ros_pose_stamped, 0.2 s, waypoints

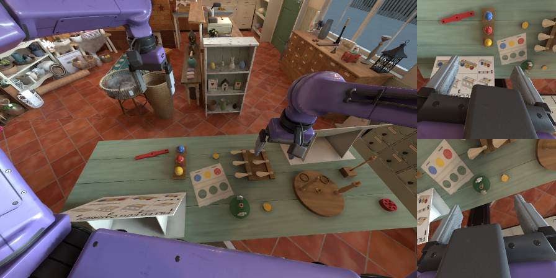R 391 -164 1161, 0 0 -100, 0 -100 0, 94. L 534 242 1262, 0 0 -100, 0 -100 0, 94. Base. Camera 125 9 1530, 62 8 -78, 13 -99 0
right_pose: {position: {x: 0.3915, y: -0.1638, z: 1.1614}, orientation: {x: -1.000, y: -0.001, z: 0.000, w: 0.001}}
right_gripper: {position: 0.0940}
left_pose: {position: {x: 0.5343, y: 0.2424, z: 1.2622}, orientation: {x: -1.000, y: 0.000, z: 0.000, w: 0.000}}
left_gripper: {position: 0.0940}
base: {forward: 0.0000, left: 0.0000, turn_left: 0.000}

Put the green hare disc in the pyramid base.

right_pose: {position: {x: 0.3918, y: -0.1624, z: 1.1618}, orientation: {x: -1.000, y: -0.001, z: -0.001, w: 0.000}}
left_pose: {position: {x: 0.5345, y: 0.2437, z: 1.2626}, orientation: {x: -1.000, y: 0.000, z: -0.001, w: 0.000}}
base: {forward: 0.0000, left: 0.0000, turn_left: -0.156}
